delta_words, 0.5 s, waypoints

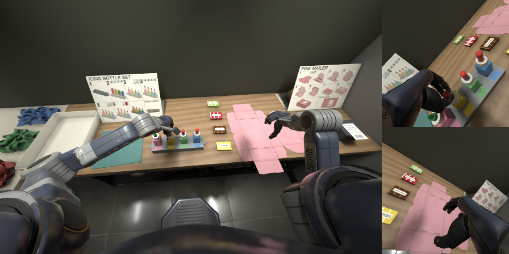R 369 493 335, 0 100 0, 18 0 98, 68, tips 15 5 124, 24 88 125, 7 88 125, -10 41 66, -22 39 59. L -115 559 361, 0 100 0, -24 0 -97, 7, tips 16 -35 124, 23 -58 125, 3 -57 125, -10 -43 56, -22 -42 51. Base. Camera 709, 0 82 57, 100 0 0

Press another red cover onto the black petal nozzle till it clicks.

R left 1 up 1 away 1 close 1t501500499i500500500m500500500r500500499l500500500 L left 6 up 16 tipaway 0 open 20t499513500i500487500m500487500r500500503l500502503 B500500500
